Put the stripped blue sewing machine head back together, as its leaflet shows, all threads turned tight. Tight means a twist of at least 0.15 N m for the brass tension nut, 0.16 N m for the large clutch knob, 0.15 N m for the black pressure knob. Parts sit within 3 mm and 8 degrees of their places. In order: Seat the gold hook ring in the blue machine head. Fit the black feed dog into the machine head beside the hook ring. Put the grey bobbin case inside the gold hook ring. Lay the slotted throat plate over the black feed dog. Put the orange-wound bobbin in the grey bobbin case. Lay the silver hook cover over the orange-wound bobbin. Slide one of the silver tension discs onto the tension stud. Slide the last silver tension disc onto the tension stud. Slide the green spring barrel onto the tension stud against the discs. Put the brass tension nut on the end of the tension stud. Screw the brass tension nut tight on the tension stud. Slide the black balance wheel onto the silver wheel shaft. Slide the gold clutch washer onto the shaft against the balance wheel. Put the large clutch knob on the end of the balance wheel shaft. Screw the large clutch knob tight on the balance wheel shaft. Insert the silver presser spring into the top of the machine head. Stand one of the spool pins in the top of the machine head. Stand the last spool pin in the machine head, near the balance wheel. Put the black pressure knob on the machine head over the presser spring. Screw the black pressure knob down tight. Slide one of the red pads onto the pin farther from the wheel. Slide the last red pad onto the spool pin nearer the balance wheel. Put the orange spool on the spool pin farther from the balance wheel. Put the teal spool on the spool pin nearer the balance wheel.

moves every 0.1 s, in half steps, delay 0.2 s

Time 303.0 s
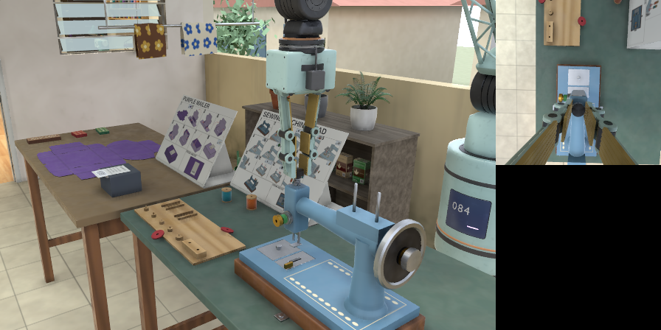C518 R522577484500600500592500540026e600415527

R497500499500582500500
R497500499500582500500
R497500499500580500500
R497500499499582503500
R497500499499582503500
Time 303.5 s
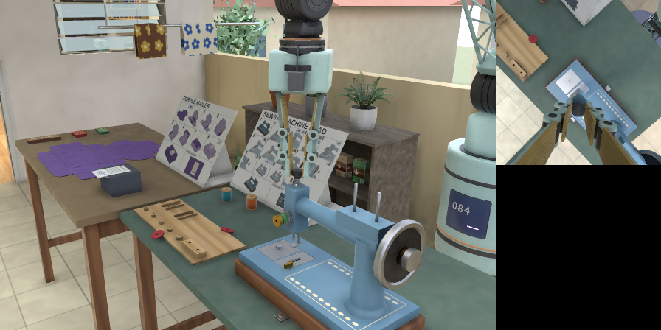C518 R522577484500600501594500465026e600415527

R496500499498582501500
R496500499500582500500
R496500499500582500500
R496500499499582503500
R496500499499582503500
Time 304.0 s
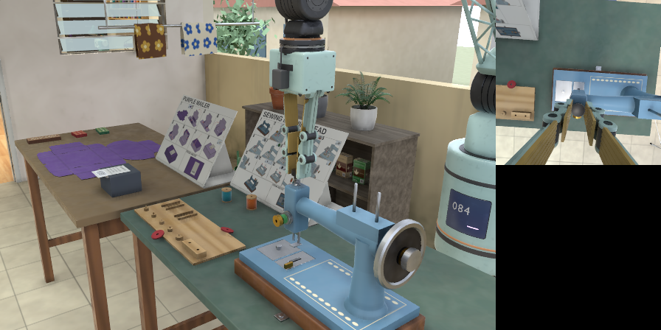C518 R522577484500600500551500414026e600415527

R496500499501582502500
R496500499500582500500
R496500501500582500500
R496500501501582502500
R496500501501582502500
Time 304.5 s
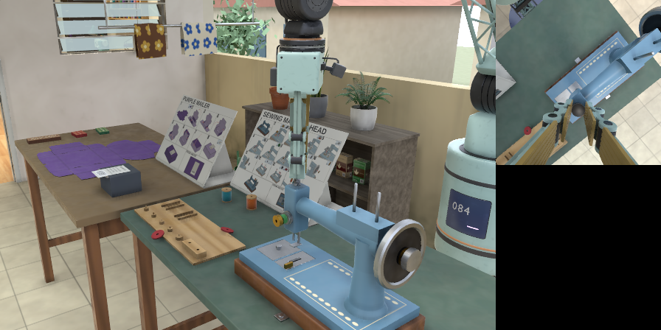C518 R522577484500600500469500405026e600415527

R496500501501582502500
R496500501500582500500
R497500503500582500500
R497500503501584502500
R498500501499584503500
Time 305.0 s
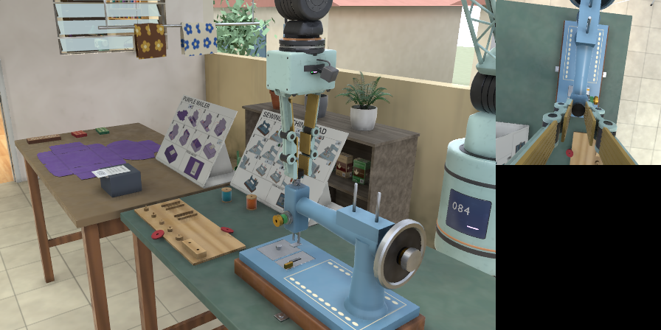C518 R522577484500600500412500452026e599415527

R497500499500584500500
R497500499499584498500
R497500499500582500500
R497500499499570503500
R497500499500552500500
